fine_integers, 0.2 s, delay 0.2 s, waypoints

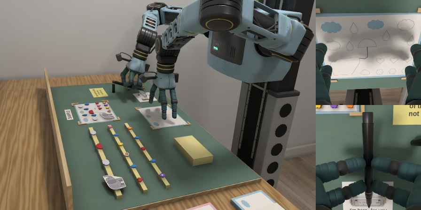R 404 -227 51, 34 1 -94, 1 -100 0, 5, tips 19 -10 107, 19 11 108, -19 11 108, -19 -10 108. L 338 -21 49, 0 -5 -100, -1 -100 5, 112, tips 19 66 131, 19 -65 131, -19 -65 131, -19 66 131. Base. Camera 737 875 451, -36 -85 -37, -93 37 5
40441,-22703,5134,-30886,-86,-5469,491,1857,-1033,10747,1857,1078,10762,-1857,1094,10757,-1857,-1030,10759,33779,-2106,4938,30956,-181,7,11170,1867,6621,13093,1857,-6536,13126,-1857,-6519,13141,-1857,6633,13101,0,0,0

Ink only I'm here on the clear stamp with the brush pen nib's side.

40430,-22597,5170,-30921,-44,-5410,0,1857,-640,10479,1857,396,10325,-1857,398,10253,-1857,-346,10262,34656,16,8501,29274,96,10,11107,1859,6575,13137,1857,-6616,13180,-1857,-6654,13103,-1857,6615,13144,-3,-4,0
